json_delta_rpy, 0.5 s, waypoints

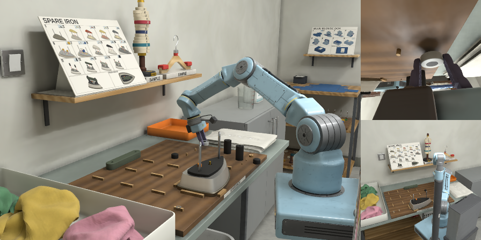R 497 -408 48, -34 5 -94, -10 -99 -2, 41. Base. Camera 223 1192 513, 22 -95 -22, -97 -23 0

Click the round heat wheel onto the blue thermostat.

{"arm": {"position": {"x": -34.3, "y": 173.8, "z": 39.4}, "rotation": {"roll": 0.1, "pitch": 0.0, "yaw": 0.0}, "grip": 0.44}, "base": {"forward": 0.1, "left": 0.0, "turn_left": 0.0}}
